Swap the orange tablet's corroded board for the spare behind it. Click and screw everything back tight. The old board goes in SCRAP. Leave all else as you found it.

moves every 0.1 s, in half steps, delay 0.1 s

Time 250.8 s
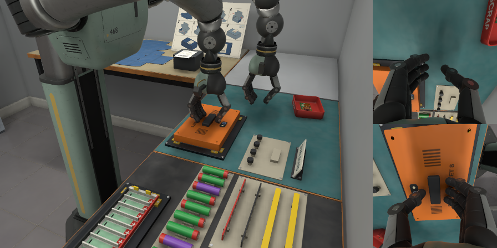C531 R517605442500600499409500542041t500472645i523530647m500530646r477526646e488502383 L561599464500600500591500458025t500522645i523480647m500479647r477480647e548500531

R504468488i500497500m500497500 L491502467e497498462
R500482493 L495500482e494484474
Ri500497500m500497500 Le491476484
R504498491t500503500r500498500 L495498489
R524498455t500505500i500496500m500496500r500495500 L490502454
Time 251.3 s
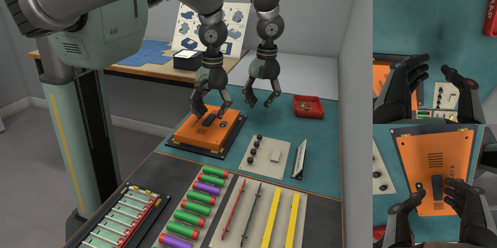C531 R518600440500600499409500542038t500472645i523527646m500527646r477526646e486499381 L560599458500600500591500458025t500522645i523480647m500479647r477480647e546497525

R543496420502500501500t500505500i500495500m500495500 L484508421502500501500
R549498405503500502500t500504500i500495500r500496500 L481512404
R548500402t500501500i500499500m500499500r500499500 L479512403502500501500
R548500406501500503500t500507498i500497499m500497499r500497499e487498484 L480510409
R549500412t500501500i500498500m500498500r500499500 L481512421499500502500e469512415
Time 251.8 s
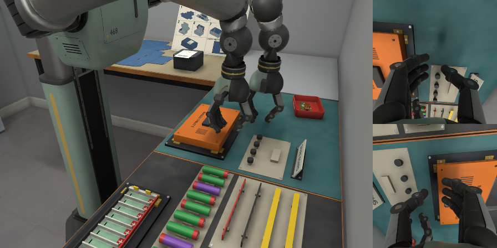C531 R530600417498600501409498542028t500477645i523523646m500523646r477521646e481499373 L556602436498600502591502458025t500522645i523480647m500479647r477480647e543501505

R548510416t500504499i500498500r500498500 L489518449e473506437
R541522424t500498501r500501501 L495520472
R526532452 L497512491
R511532481r500501500 L497502501
R502518497t500499500
